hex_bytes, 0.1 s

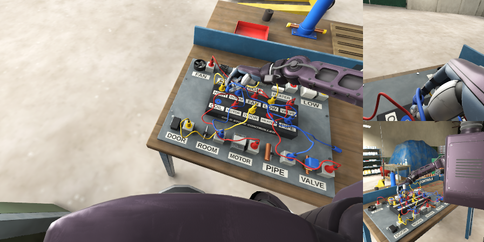R 172 465 385, -53 83 -16, -43 -9 90, 5, tips 13 26 104, 13 49 105, 6 38 53, -9 36 47, -18 35 43. Base. Head 0 62. Camera 612, 0 88 47, 100 0 0

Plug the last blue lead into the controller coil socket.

7BD8228B581D846841FFF800800800800800800800800800800800800800800800800800800800800
